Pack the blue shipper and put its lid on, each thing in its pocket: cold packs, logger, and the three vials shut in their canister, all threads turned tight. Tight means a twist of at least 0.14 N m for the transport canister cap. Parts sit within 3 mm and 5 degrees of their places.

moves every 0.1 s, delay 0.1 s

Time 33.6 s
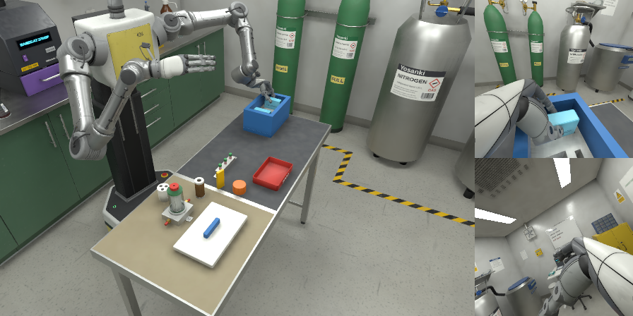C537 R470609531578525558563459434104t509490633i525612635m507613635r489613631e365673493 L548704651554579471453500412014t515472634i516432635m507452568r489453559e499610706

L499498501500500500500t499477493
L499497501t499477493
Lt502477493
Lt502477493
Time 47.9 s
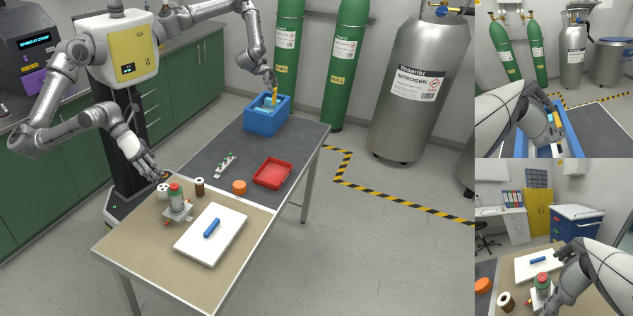C537 R432676470550585519535500406104t509490633i525612635m507613635r489613631e316665488 L548683633545587479456500410019t514476634i517429635m507451567r489454560e506590687

L498527501t501479495
L498520501500500500500t501479495e506510486
L499510501t501479495e503504492
L499503500t501479495
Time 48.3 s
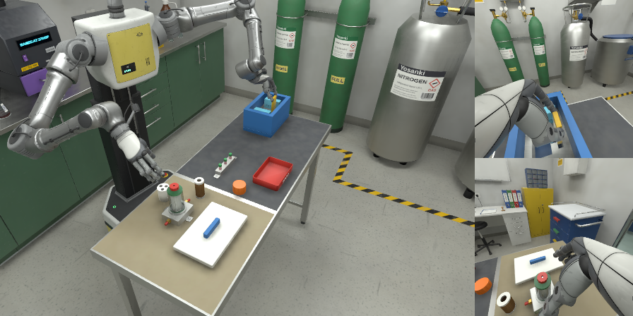C537 R432676470550585519535500406104t509490633i525612635m507613635r489613631e316665488 L548694633545587480457501410019t514476634i517429635m507451567r489454560e509595682

Lt501479495
Lt501479495
Lt501479495
Lt501479495
L498499500t501479495
Lt501479495
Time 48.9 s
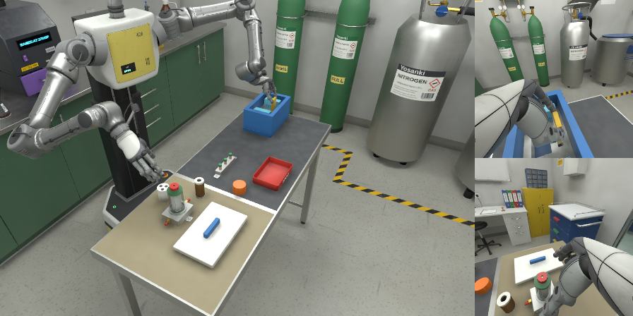C537 R432676470550585519535500406104t509490633i525612635m507613635r489613631e316665488 L548694633545587480457501410019t514476634i517429635m507451567r489454560e509595682

Lt501479495
L499499500t501479495
Lt501479495
Lt501479495
L500499501t501479495
L501499502500500501500t501479495
L501501502t501479495
